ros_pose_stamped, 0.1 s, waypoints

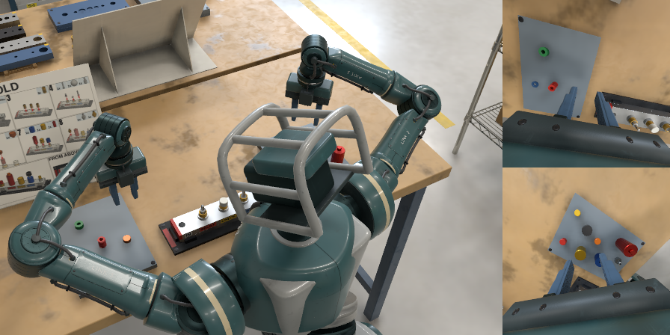R 341 -341 146, 0 0 -100, -83 -55 0, 48. L 427 156 111, 0 0 -100, -19 -98 0, 34. Base. Camera -429 535 1138, 52 -47 -72, -64 -76 3
right_pose: {position: {x: 0.3408, y: -0.3412, z: 0.1455}, orientation: {x: -0.881, y: 0.472, z: -0.001, w: 0.001}}
right_gripper: {position: 0.0479}
left_pose: {position: {x: 0.4268, y: 0.1557, z: 0.1109}, orientation: {x: 0.995, y: -0.098, z: -0.001, w: 0.002}}
left_gripper: {position: 0.0338}
base: {forward: 0.0000, left: 0.0000, turn_left: 0.000}

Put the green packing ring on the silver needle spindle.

right_pose: {position: {x: 0.3402, y: -0.3413, z: 0.1456}, orientation: {x: -0.881, y: 0.472, z: -0.001, w: 0.000}}
left_pose: {position: {x: 0.4765, y: 0.2328, z: 0.0812}, orientation: {x: 0.995, y: -0.097, z: 0.003, w: 0.000}}
base: {forward: 0.0002, left: 0.0000, turn_left: 0.000}
